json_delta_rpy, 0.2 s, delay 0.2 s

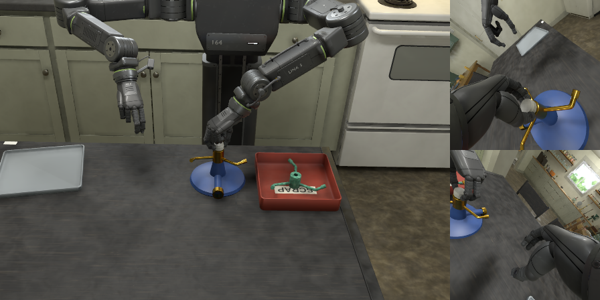R 484 -282 937, 0 0 -100, 95 31 0, 45, tips 12 10 105, 20 68 105, 5 69 106, -8 33 55, -18 32 50. L 485 -59 875, 0 2 -100, -28 96 2, 20, tips 12 -23 104, 20 -56 105, 5 -55 105, -8 -34 49, -18 -34 44. Base. Camera 1593 -94 1608, -83 4 -56, 2 100 4

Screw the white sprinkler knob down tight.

{"right": {"position": {"x": 0.1, "y": -0.5, "z": -0.2}, "grip": 0.57}, "left": {"position": {"x": -0.7, "y": -0.9, "z": 0.1}, "rotation": {"roll": -0.2, "pitch": 0.0, "yaw": -17.9}, "grip": 0.07}}
